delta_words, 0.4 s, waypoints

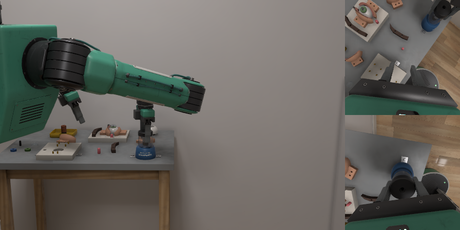R -107 474 1665, -1 100 -1, 32 -1 -95, 59. L -366 399 1668, 31 94 15, 44 0 -90, 46. Base. Camera 1355, 0 22 97, 100 0 0

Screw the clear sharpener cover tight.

R right 0 cw 7 close 10 L right 0 B500500500
